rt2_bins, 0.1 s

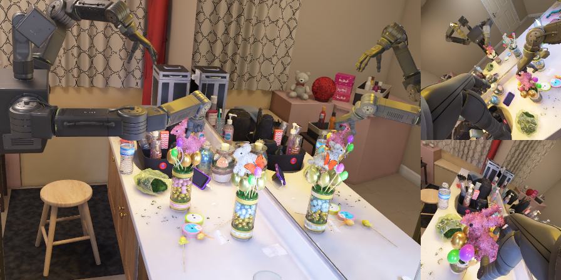R 639 -12 343, -17 9 -98, 48 88 0, 30, tips 13 10 91, 13 68 91, 6 36 62, -8 33 56, -18 33 50. L 469 130 599, 0 0 -100, -100 0 0, 81, tips 13 10 103, 18 -89 104, 3 -89 105, -11 -90 102, -24 -88 86. Camera 157 -1580 978, 32 87 -36, 95 -30 10

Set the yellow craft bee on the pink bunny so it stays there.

0 128 128 129 128 128 128 157 128 128 128 128 128 128 128 128 128 128 128 128 128 128 128 128 128 128 128 128 128 0 128 128 128 128 128 128 128 128 128 128 128 128 128 128 128
